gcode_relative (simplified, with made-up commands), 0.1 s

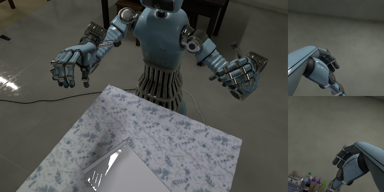R 732 -16 374, 62 39 -67, 72 4 69, 79, tips 16 42 128, 25 137 127, 6 138 127, -11 137 122, -27 139 106. L 531 350 406, 64 -69 -35, -64 -22 -73, 78, tips 16 -43 128, 25 -137 127, 6 -138 127, -11 -138 122, -28 -139 107. Camera 1087 358 875, -60 -27 -75, -45 89 5

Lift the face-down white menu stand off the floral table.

T1 G91 G1 X2.4 Y12.3 Z-15.7 A-5.1 B0.1 C3.2 S71.5
T1 M100 (thumb) 0.0 3.5 -0.1
T1 M100 (index) 0.0 -1.6 0.0
T1 M100 (middle) 0.0 -1.6 0.0
T1 M100 (ring) 0.0 -1.6 0.0
T1 M100 (little) 0.2 -1.9 0.2
T2 G91 G1 X8.5 Y-10.2 Z3.9 A3.2 B-3.1 C-2.1 S68.1
T2 M100 (thumb) 0.1 -2.9 0.1
T2 M100 (middle) 0.0 1.9 0.0
T2 M100 (ring) 0.0 1.6 0.0
T2 M100 (little) 0.1 2.7 0.2
